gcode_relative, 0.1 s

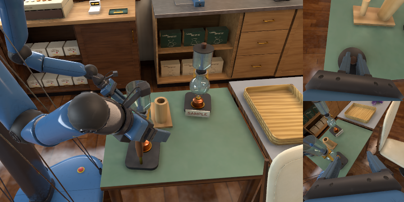R 562 -358 1134, 54 46 -71, 64 -77 0, 80. L 419 197 794, 63 -12 -76, -19 -98 0, 21. Base. Camera 552 -797 1583, 2 77 -63, 100 -6 -4

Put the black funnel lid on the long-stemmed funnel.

T2 G91 G1 X0.1 Y0.0 Z11.7 A0.0 B0.0 C0.0 S0.0
